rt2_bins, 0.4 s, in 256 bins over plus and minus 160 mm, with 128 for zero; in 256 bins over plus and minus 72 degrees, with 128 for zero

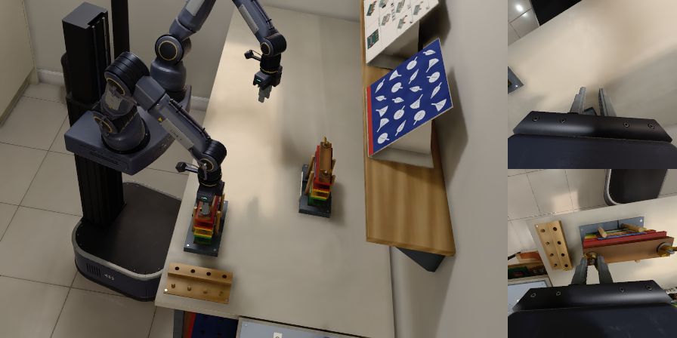R 447 -328 199, 0 0 -100, -20 98 0, 18. L 430 202 242, 0 0 -100, 26 96 0, 24. Base. Camera 822 -1353 1535, -16 67 -72, 92 36 13

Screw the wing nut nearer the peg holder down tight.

0 128 128 128 128 128 67 201 128 128 128 128 128 128 200 128 128 128
